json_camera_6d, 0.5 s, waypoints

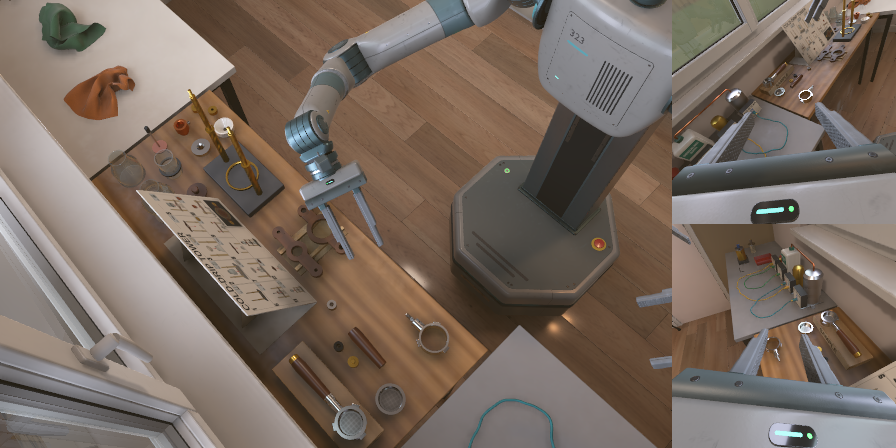R 58 46 1179, 45 88 16, -89 42 16, 55. L 558 189 1015, -82 26 51, 10 -81 57, 107. Base. Camera 2148, -10 -41 -91
{"right": {"position": [0.058, 0.046, 1.179], "rotation": [-0.075, 0.219, -0.973, -0.892, 0.422, 0.164], "gripper": 0.055}, "left": {"position": [0.558, 0.189, 1.015], "rotation": [-0.567, -0.519, -0.640, 0.099, -0.814, 0.573], "gripper": 0.107}, "base": [0.000, 0.000, 0.000]}

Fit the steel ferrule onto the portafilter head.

{"right": {"position": [0.021, 0.106, 1.297], "rotation": [-0.186, 0.322, -0.928, -0.975, 0.053, 0.214], "gripper": 0.038}, "left": {"position": [0.462, 0.215, 1.110], "rotation": [-0.609, -0.575, -0.546, 0.308, -0.806, 0.506], "gripper": 0.098}, "base": [0.000, 0.000, 0.000]}
